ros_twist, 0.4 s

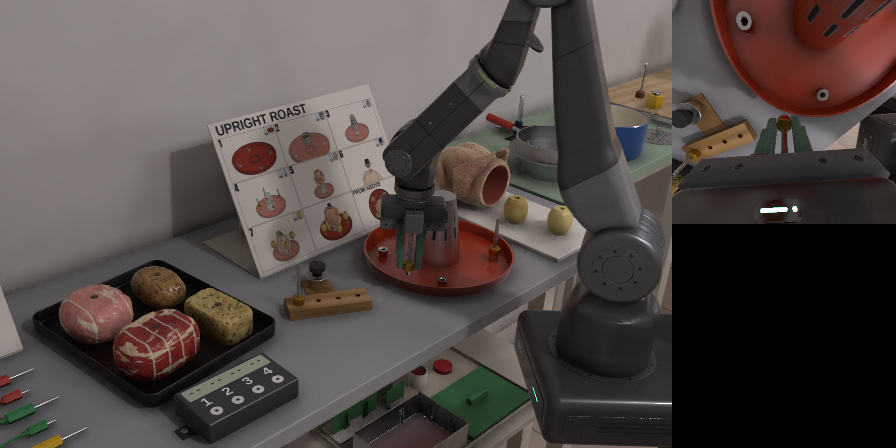R 359 -192 70, 1 0 -100, -100 2 -1, 21. Camera 485 1054 763, 0 -89 -45, -100 -2 2

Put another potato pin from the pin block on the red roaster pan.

twist: {linear: {x: -0.144, y: -0.055, z: -0.019}, angular: {x: 0.00, y: 0.00, z: 1.61}}
gripper: {position: 0.015}
